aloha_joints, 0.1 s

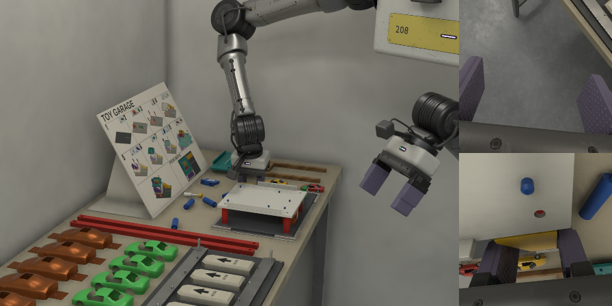R joints 51 67 -116 108 53 -54 29, 228 -411 45, -21 -13 -97, 51 -86 0, 39. L joints 5 6 -5 125 14 -95 -8, 466 198 262, 54 -19 -82, -34 -94 0, 94. Torso joints 581. Base. Camera 1451 893 724, -62 -72 -31, -76 65 2
[0.091, 0.111, -0.087, 2.185, 0.248, -1.656, -0.134, 1.00, 0.898, 1.162, -2.025, 1.881, 0.921, -0.951, 0.512, 0.42, 0.581, 0.000, 0.000, 0.000]

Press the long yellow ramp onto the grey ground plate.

[0.090, 0.111, -0.087, 2.184, 0.248, -1.656, -0.134, 1.00, 0.898, 1.153, -2.027, 1.874, 0.923, -0.963, 0.516, 0.55, 0.581, 0.000, 0.000, 0.000]
